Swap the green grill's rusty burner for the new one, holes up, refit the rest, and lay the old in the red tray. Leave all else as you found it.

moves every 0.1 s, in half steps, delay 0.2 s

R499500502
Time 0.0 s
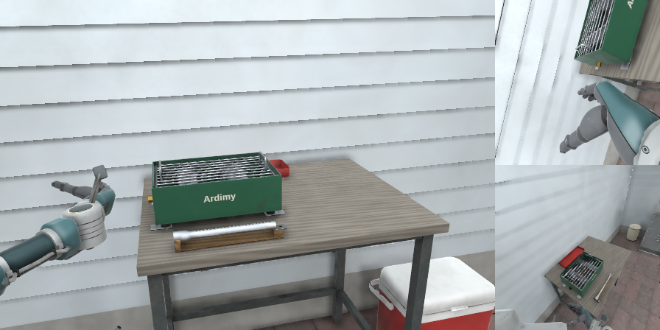C519 R403588470423487563555537575096t515488623i521606624m504606625r487607622l472604602e389580348

hold
R497498505500498500500
R495494509501496498500
R493488515501494498500
R490484520502492497500
R489480526500490496500
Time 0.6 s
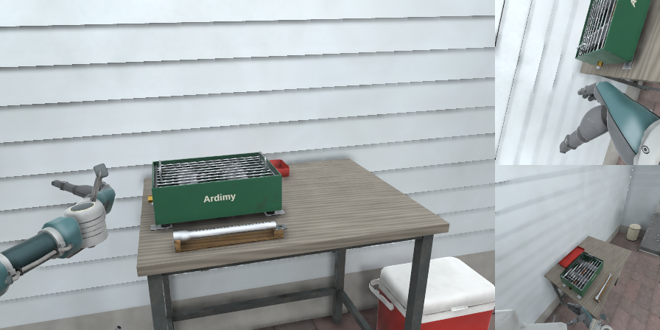C519 R403587472422487561553536577096t515488623i521606624m504606625r487607622l472604602e391581349

R487478529500488496500
R485474533501486494500
R481472535501482491500
R478468536499480490500e556508539
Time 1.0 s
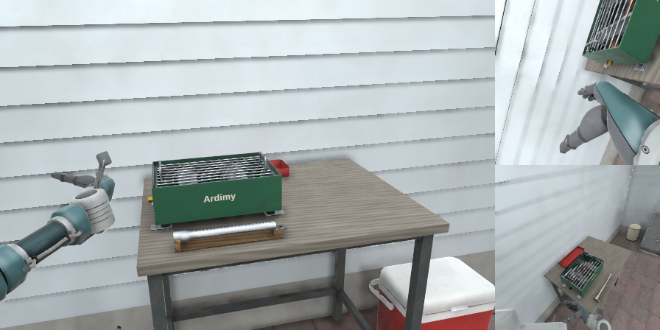C519 R400582477416489554548534581096t515488623i521606624m504606625r487607622l472604602e397583355

R477468538497480489500e562504540
R475468537497480486500e564500544
R475468537496480484500e566498550
R474470535495480481500e570494554
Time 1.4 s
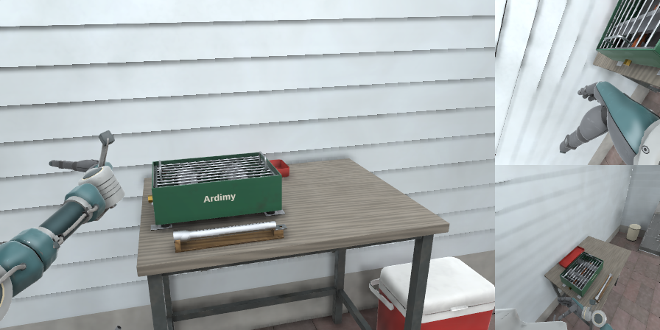C519 R396576484409496542538531587096t515488623i521606624m504606625r487607622l472604602e409584363

R475472534492480479500e573488556
R476474532490480475500e577480559
R478478529489482472500e580472561
R482482526488486469500e580464561
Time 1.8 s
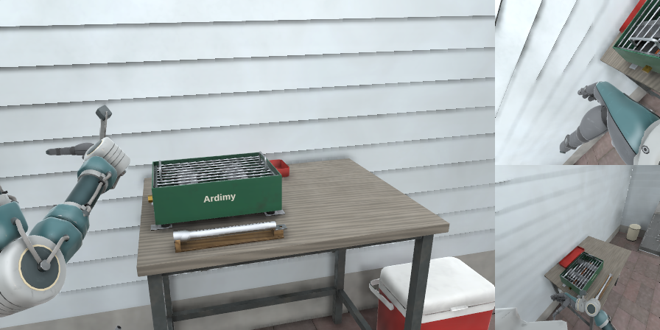C519 R391571490405512528530531590096t515488623i521606624m504606625r487607622l472604602e423582375

R489486526488488467500e580456561
R495488523487492464500e580446561
R503492523486494461500e578440560
R509492520486498461500e573432556
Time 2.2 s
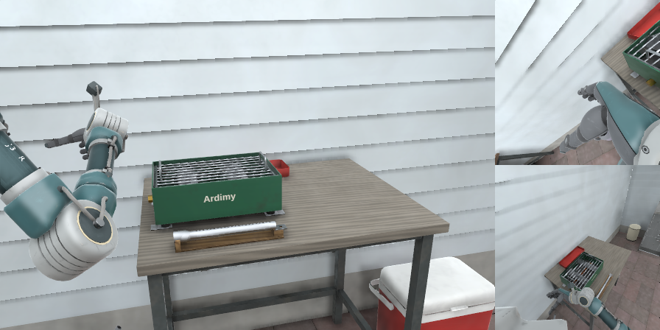C519 R389569495408535518530532590096t515488623i521606624m504606625r487607622l472604602e439573388

R518494520487502459500e570424554
R525494520489506456500e568416551
R535492519492510455500e561412546
R542488519494512456500e554408542
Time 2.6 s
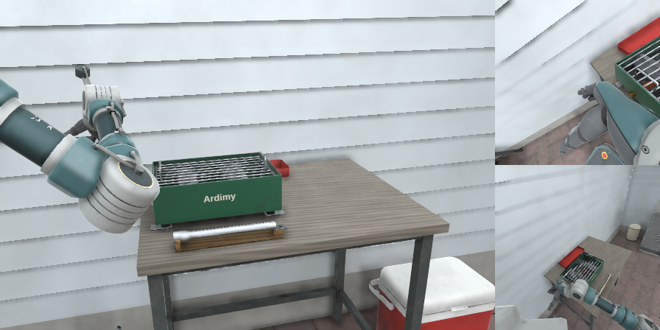C519 R393569499422561514540531586096t515488623i521606624m504606625r487607622l472604602e454558399

R548484518497516458500e548404536
R552480518500518458500e541402532
R560476518502518459500e534402528
R562470517503518460500e528402524
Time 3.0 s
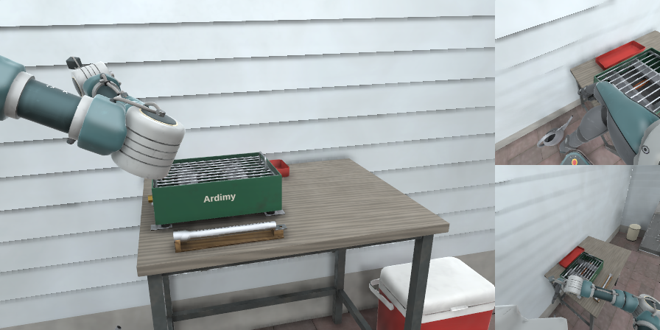C519 R404566503445581520557518580096t515488623i521606624m504606625r487607622l472604602e464539407

R564466514507520462500e523400516
R563460513509520463500e514406516
R561456511512520465500e511410509
R558452509513518468500e505414508
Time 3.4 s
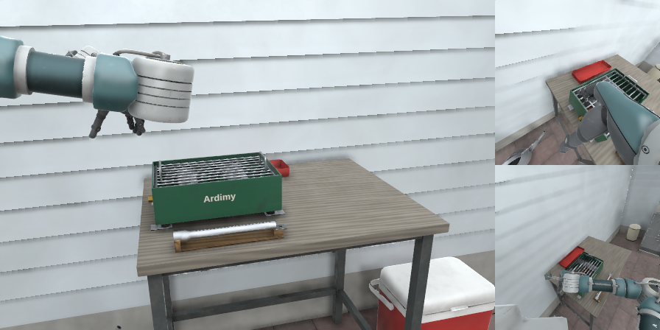C519 R419560506472591530569498572096t515488623i521606624m504606625r487607622l472604602e468519411

R554452507513518471500e503418502
R551450505512516472500e500428500
R544452505513514475500e498436499
R540454503512512477500e494440499
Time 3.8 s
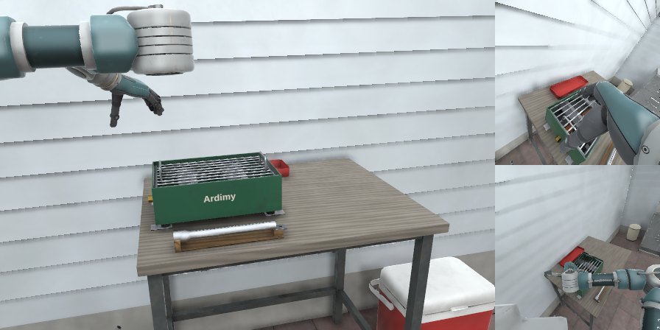C519 R432550508496591540575476562096t515488623i521606624m504606625r487607622l472604602e469503412

R534458502511510481500e493446496
R528462501509510485500e492454498
R521466501510508487500e495464497
R516474500507506488500e494472499
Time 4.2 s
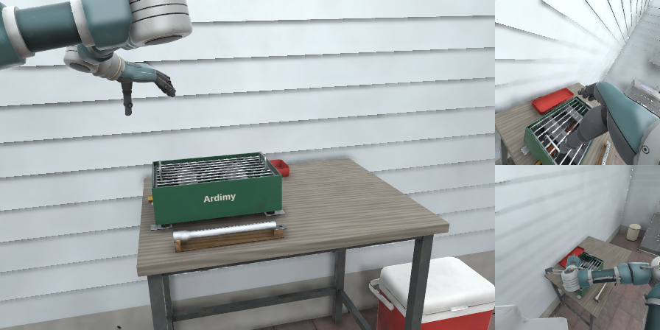C519 R440541509511587547576461553096t515488623i521606624m504606625r487607622l472604602e468492411

R512482500505504491500e499484495
R504488500e497488498
R500494500e499496497
hold
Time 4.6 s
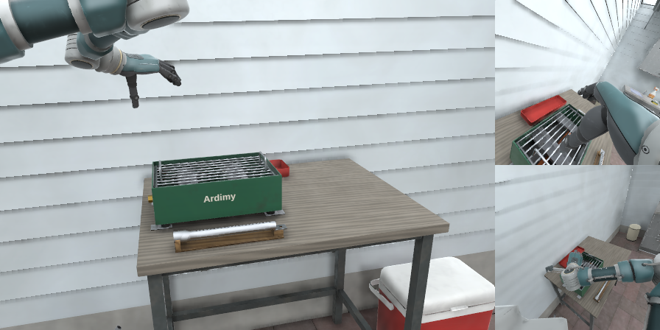C519 R443537509518584551575455549096t515488623i521606624m504606625r487607622l472604602e467487411

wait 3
R495500501
hold
R495498501
hold
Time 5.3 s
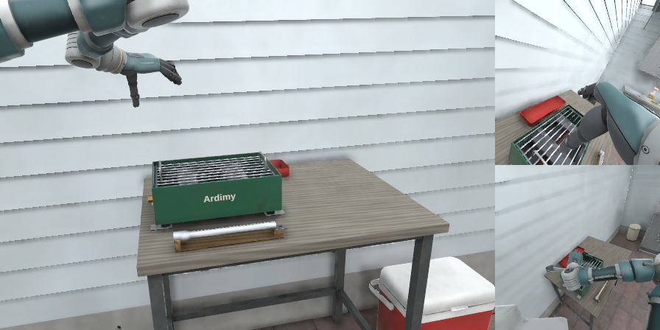C519 R443537509518584551575455549096t515488623i521606624m504606625r487607622l472604602e467487411

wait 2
B500499501
B501496504
B502492508
B503487511
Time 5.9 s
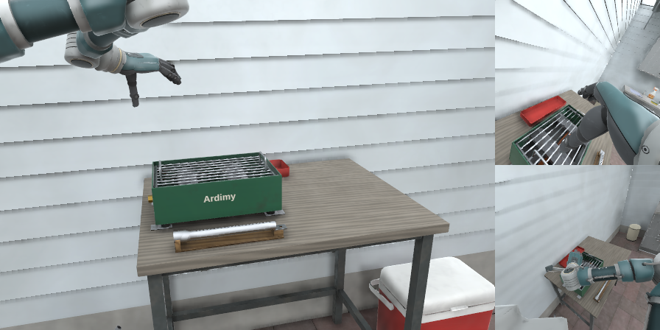C519 R443536509518584551575455549096t515488623i521606624m504606625r487607622l472604602e467487411

B504483514
B505480518
B506476521
B507473524
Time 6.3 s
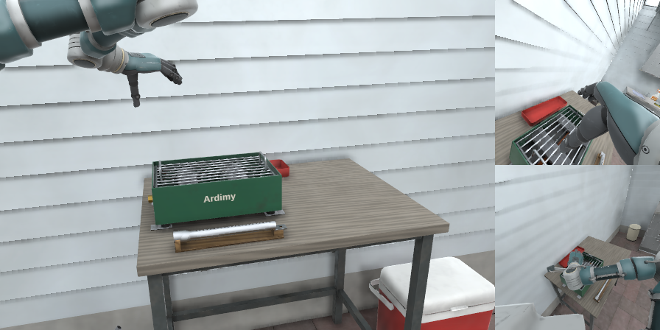C519 R444536508516584551573455552096t515488623i521606624m504606625r487607622l472604602e472487411

B508469527
B509467531
B510463534
B511460536
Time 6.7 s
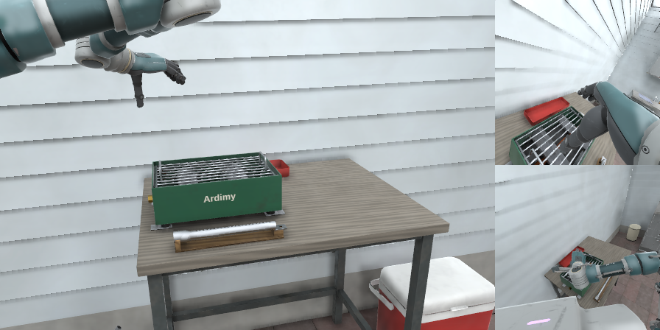C519 R446536507512584552568455557096t515488623i521606624m504606625r487607622l472604602e482487412

B512457539
B513454541
B513451544
B514449546
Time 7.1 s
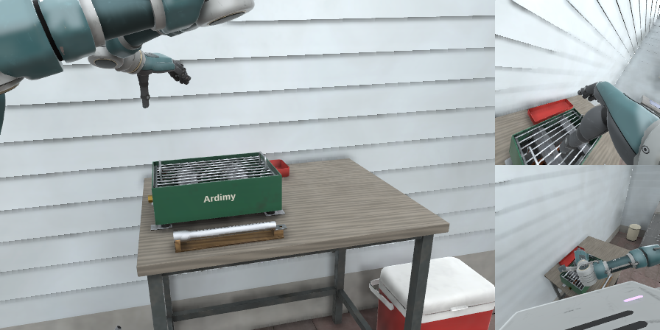C519 R450536506506584553562455565096t515488623i521606624m504606625r487607622l472604602e496487416

B515447548
R496500500 B516445550
B516443552
B516442553
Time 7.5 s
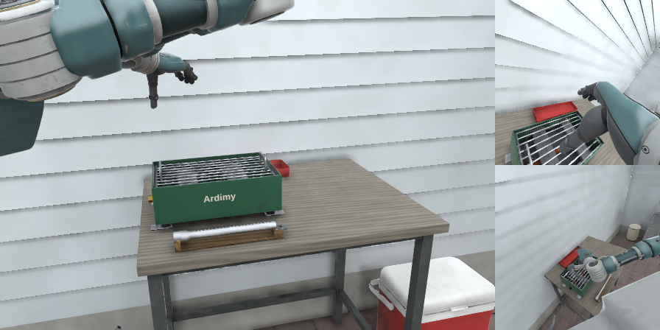C519 R455536505499584554553455572096t515488623i521606624m504606625r487607622l472604602e512487422

B517440554
B518439555
B518438557
B518437557
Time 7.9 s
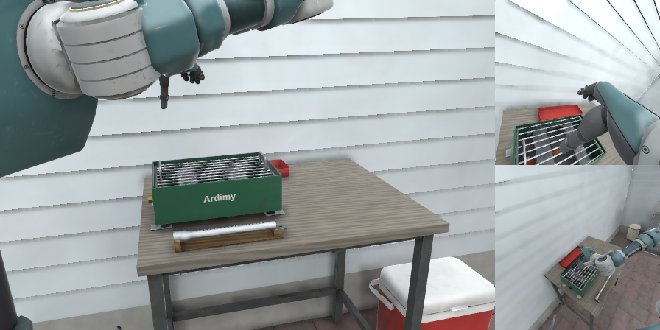C519 R460536504490584553541455579096t515488623i521606624m504606625r487607622l472604602e529487431

B518436558
B519436558
B519436558
B519437558
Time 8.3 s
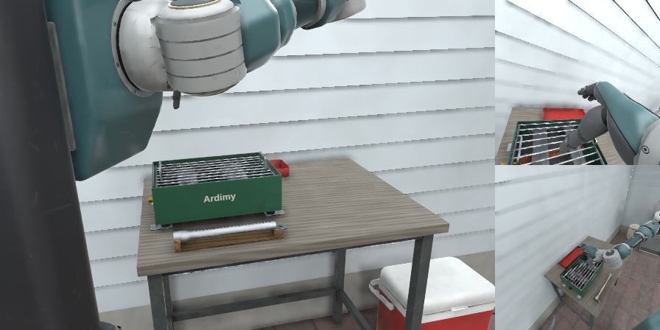C519 R466536504482584550527455585096t515488623i521606624m504606625r487607622l472604602e546487444

B518437558
B518438557
B517438556
B517439555
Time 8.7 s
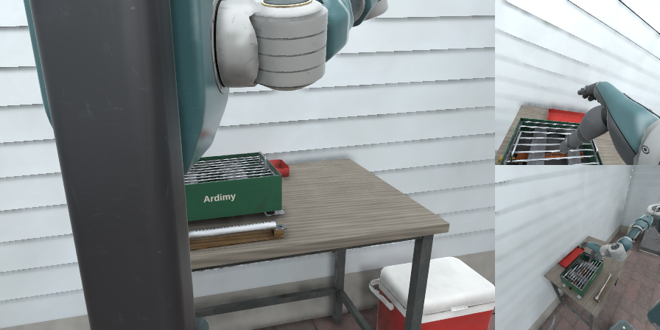C519 R471536506474584547513455588096t515488623i521606624m504606625r487607622l472604602e560487459

B517441554
B517442552
B516444550
B515446549
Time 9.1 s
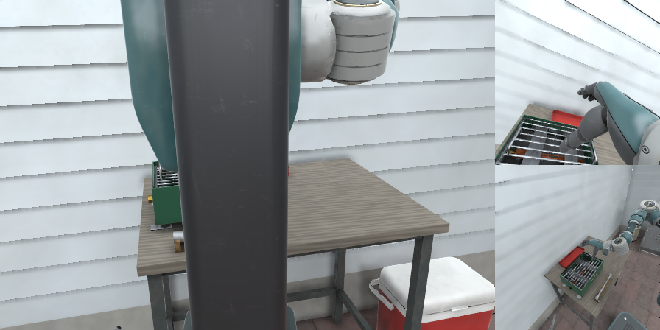C519 R476536508467584542499455589096t515488623i521606624m504606625r487607622l472604602e571487475

B514448547
B514450545
B513453543
B512456541
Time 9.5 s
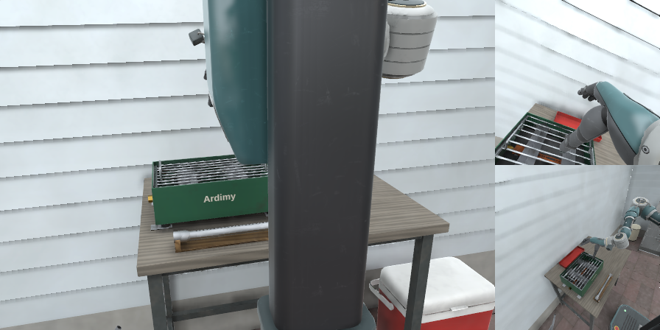C519 R480536510462584537487455588096t515488623i521606624m504606625r487607622l472604602e579487491

B511458538
B510461535
B510464532
B509468529
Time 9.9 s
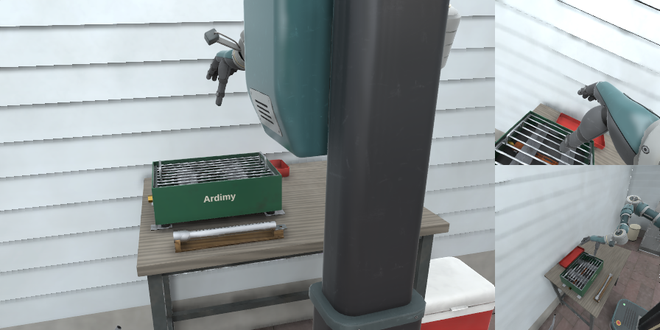C519 R483536513458584533477455586096t515488623i521606624m504606625r487607622l472604602e583487504

B507471526
B506475523
B505478519
B505482516
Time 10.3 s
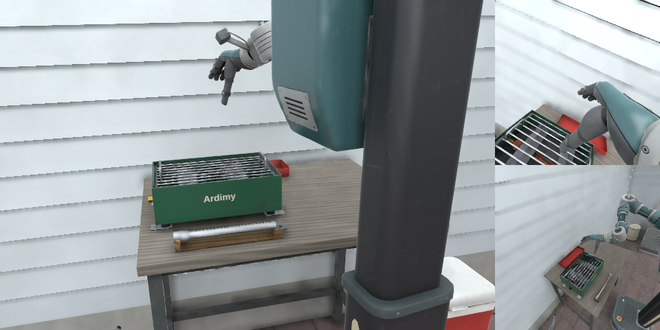C519 R485537515455584529471455585096t515488623i521606624m504606625r487607622l472604602e585487514

B503486513
B502490510
B501494506
hold
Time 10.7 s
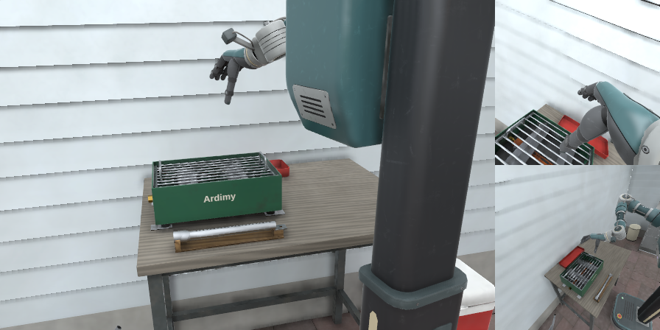C519 R486536515454584528468455583096t515488623i521606624m504606625r487607622l472604602e586487518

hold
hold
R499502497
R501514498e504516500
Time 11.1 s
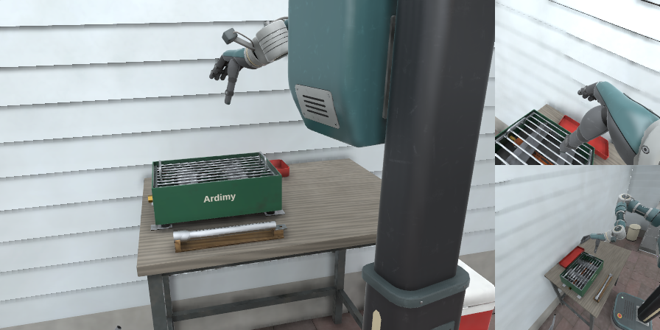C519 R486536515454584528467455583096t515488623i521606624m504606625r487607622l472604602e586487519

R501530498e503532499
R499544497e502546501
R498552496e499552502
R498554496e499554502
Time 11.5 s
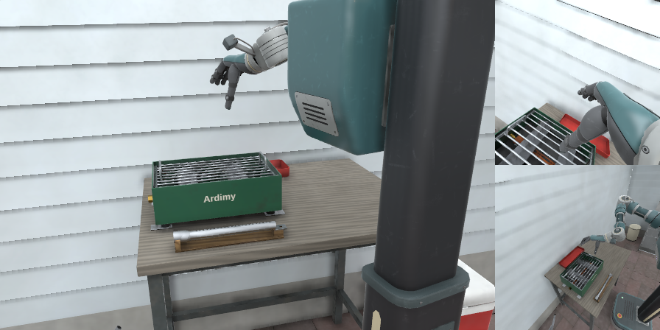C519 R486542515454584528467455583096t515488623i521606624m504606625r487607622l472604602e587492519

R499552497e502552501
R499546497e502548501
R499544497e502544501
R498540496e500540500
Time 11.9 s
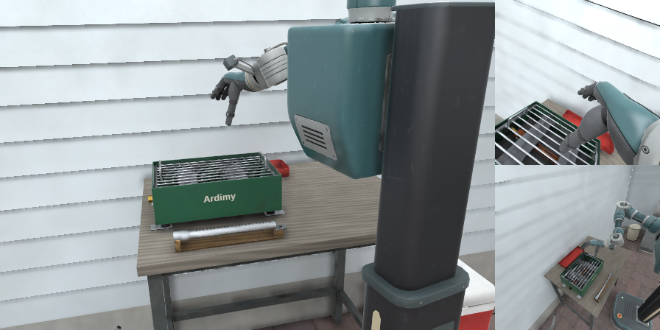C519 R486553515454584528467455583096t515488623i521606624m504606625r487607622l472604602e586503519

R498540496e502542501
R499538497e503542499
R499536497e503540499
R499526497e504532498
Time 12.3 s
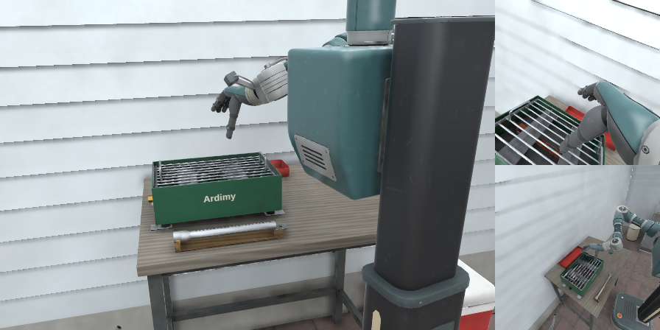C519 R486561515454584528467455583096t515488623i521606624m504606625r487607622l472604602e586511519

hold
hold
hold
R499502497
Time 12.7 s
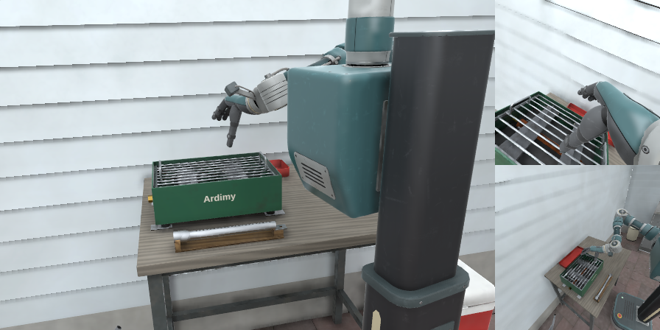C519 R486564515454584528467455583096t515488623i521606624m504606625r487607622l472604602e587515519

hold
Rt500502501i500498501m500497500r500497500l500498501
R496508500498502496500t500508501i500492501m500492500r500492500l500494503
R491516504493504493500t500511501i500489501m500488500r500488500l500492504
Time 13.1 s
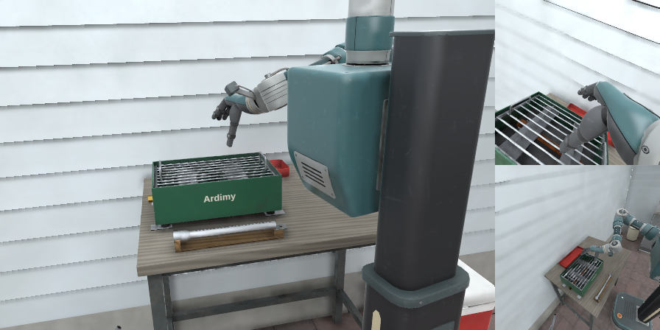C519 R486565515454584528467455583096t515488623i521605624m504606625r487606622l472604603e587515519

R483526508487508490500t500507500i500494500m500495500r500495500
R478534513485510486500t500505500i500496500m500495500r500495500l500496502
R476544516481512481500t500505501m500498500
R473548517478514479500t500513501i500493501m500495500e455508496
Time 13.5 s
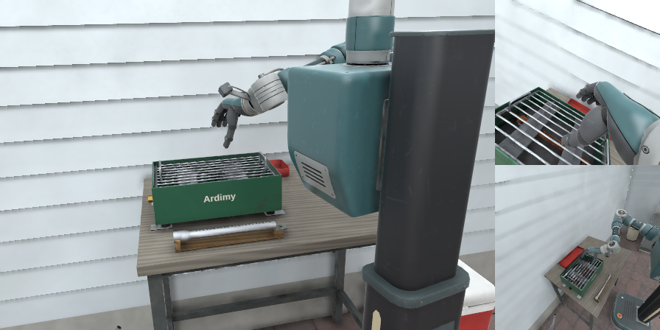C519 R483570517461589523469464588082t515499624i521595625m504596625r488596622l472596606e582517519

R472550518478516479500t500502500i500499500m500499500
R474550519478516479500t500497500
R475546518479512480500t500493499
R479540515483510482500
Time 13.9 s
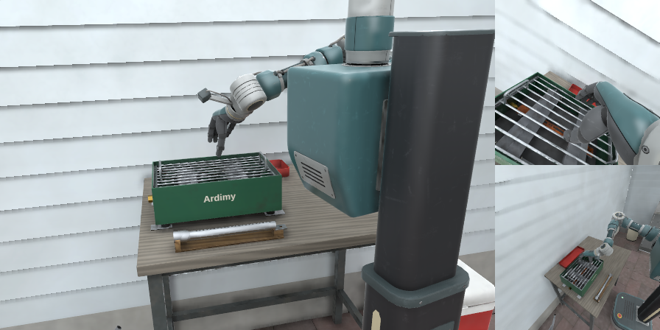C519 R479580521477597511474483595074t515504625i521592626m504593625r488594622l472595607e573520518

R484532511487508487500
R489522507492506490500
R493510503496504495500
hold
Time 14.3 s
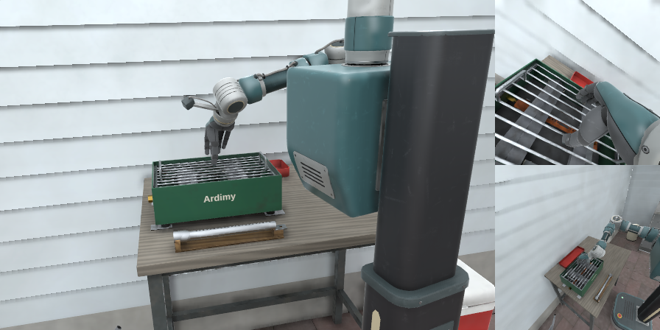C519 R476587524487599501479496598078t515500624i521593626m504594625r488594622l472595607e567523517

hold
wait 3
R500500500
hold
hold
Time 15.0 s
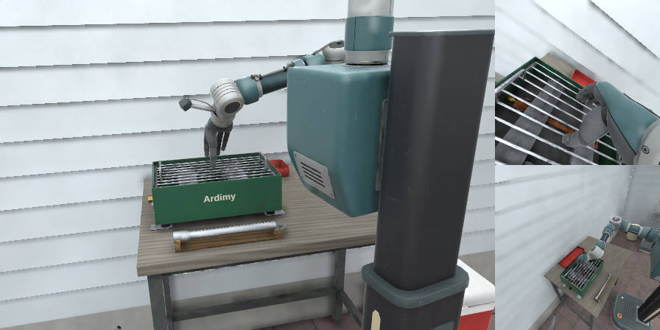C519 R475588524487599501480497598078t515500624i521593626m504594625r488594622l472595607e566524517

hold
R499508497
R499518497e496506500
R500532496502500501500e497512501
R500538496e493520500
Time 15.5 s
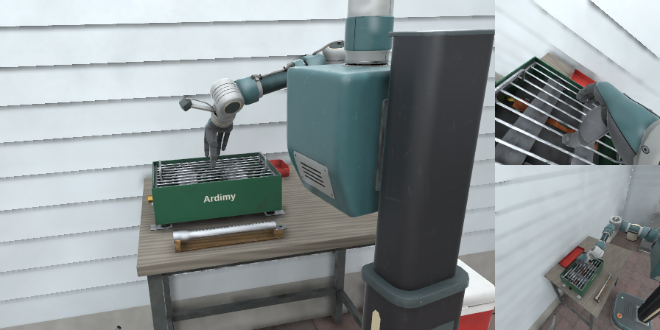C519 R476589524487599501480497598078t515500624i521593626m504594625r488594622l472595607e566524517

R500538496e493524500
R499532497e497518501
R499524497
R499514497
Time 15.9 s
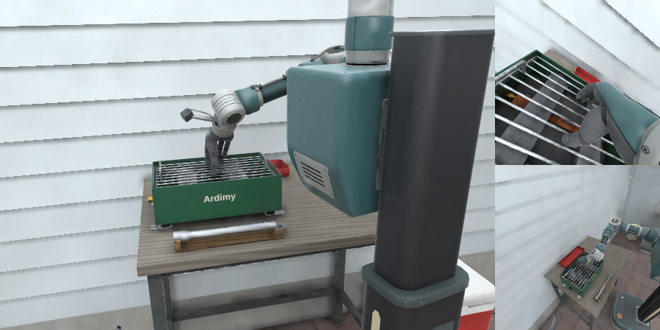C519 R476596524487599501480496598078t515500624i521593626m504594625r488594622l472595607e565528517

hold
Rm500501500
hold
Rt500506500i500496500m500495500r500495500l501489502
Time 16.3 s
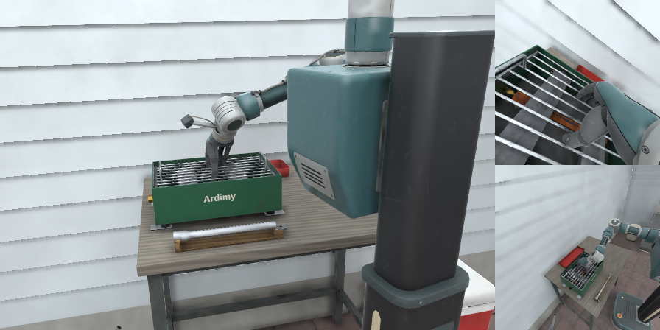C519 R476598524487599502480495598077t515500624i521593626m504592625r488594622l472595607e565529517

hold
Rt500506500i500496500m500499500r500495500l500491501
R499502497t500508501m500498500r500499500l500501500
Rt501524499i500490500m500494499r500498500
Rt502538495i499481500m500490499r500495500
Rt503543492i499478499m500488499r500494500
Ri499477499m500486499l500499500
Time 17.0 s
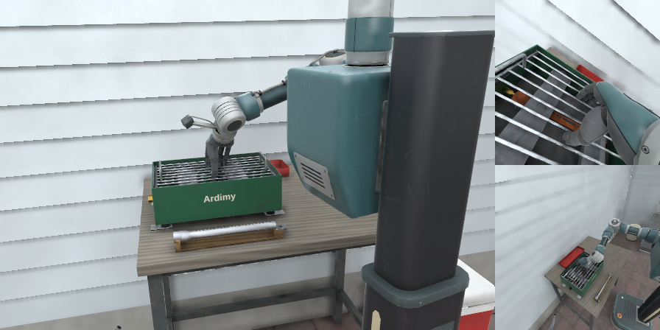C519 R476599524487599502480496598069t515506624i521590625m504590625r487590622l473587609e564529517

hold
Ri500477498r500493500
hold
R499496497
R499492497
R499482497
R499468497
